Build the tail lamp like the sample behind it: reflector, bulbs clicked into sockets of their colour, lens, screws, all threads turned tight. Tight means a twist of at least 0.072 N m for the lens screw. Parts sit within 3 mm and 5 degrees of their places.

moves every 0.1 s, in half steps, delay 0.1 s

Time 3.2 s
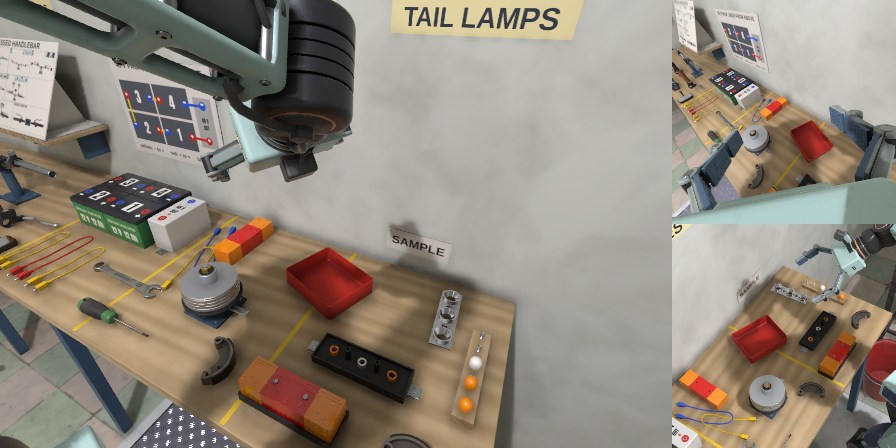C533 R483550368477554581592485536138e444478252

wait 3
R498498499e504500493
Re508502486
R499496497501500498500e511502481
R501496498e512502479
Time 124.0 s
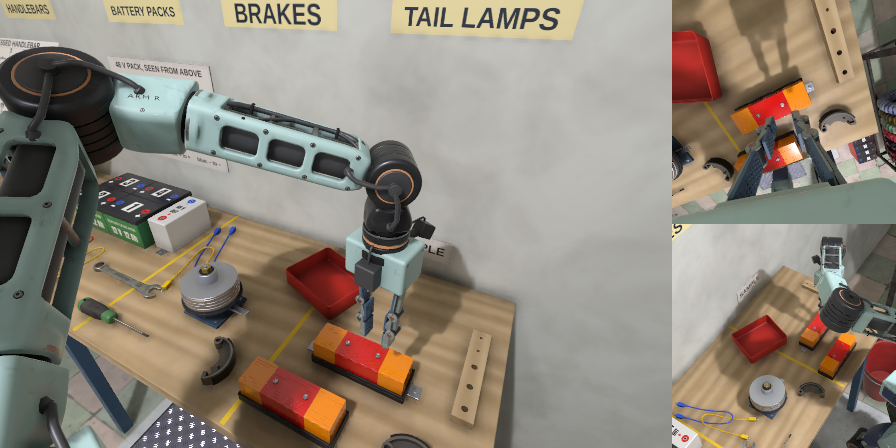C533 R520614348501600500579499439030e434523340

R489454487
R492466491
R496482495
R498494499
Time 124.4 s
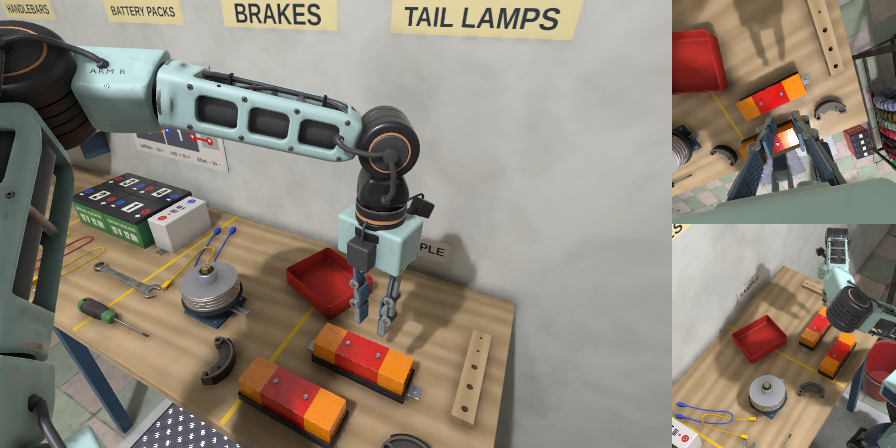C533 R518605345501600500579499439030e431520338

hold
hold
hold
hold
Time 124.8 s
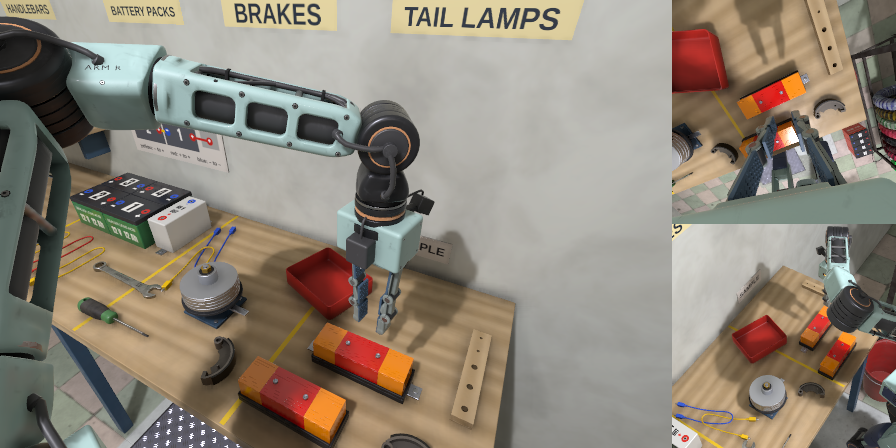C533 R518605345501600500579499439030e431520338

hold
hold
hold
hold
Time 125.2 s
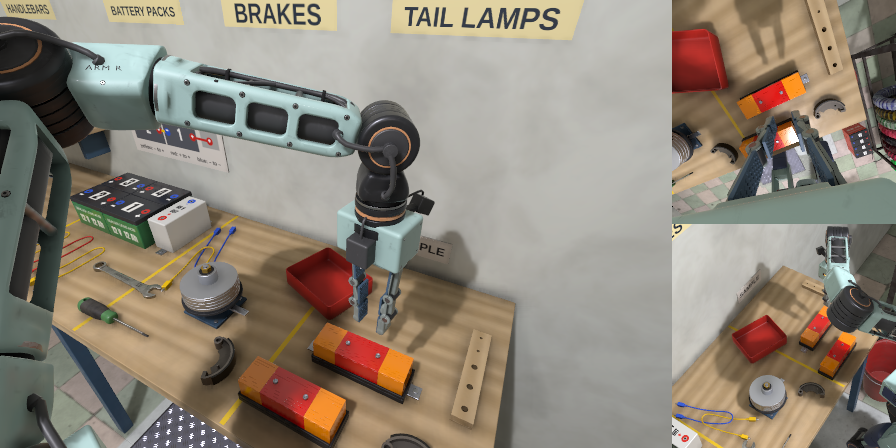C533 R518605345500600500579499439030e431520338

hold
hold
hold
hold
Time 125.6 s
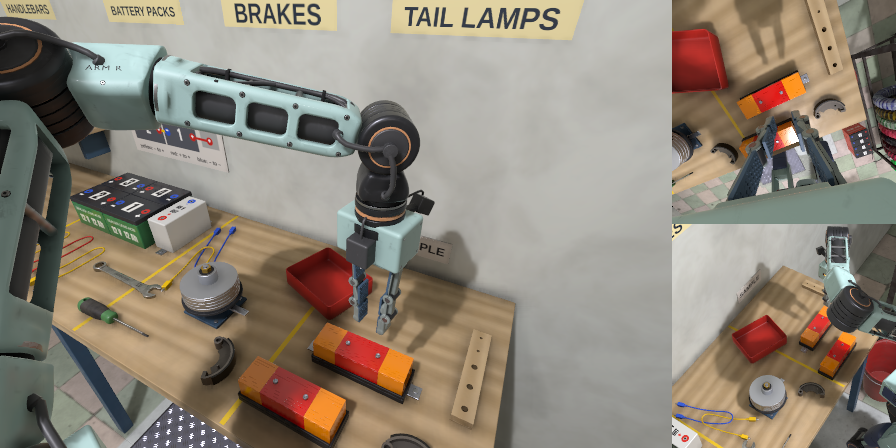C533 R518605345500600500579499439030e431520338

done
